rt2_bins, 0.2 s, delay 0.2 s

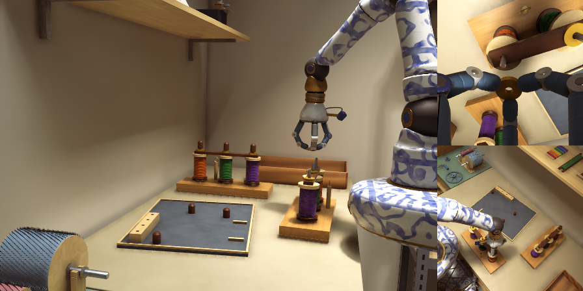R 345 -209 982, 1 -1 -100, 78 63 0, 23, tips 0 -20 132, 16 8 132, -18 10 132. Base. Camera 257 1192 1189, 27 -95 -14, -96 -27 2

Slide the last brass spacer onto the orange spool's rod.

0 127 128 127 128 128 128 240 128 128 128 128 128 128 128 128 128 128 128 128
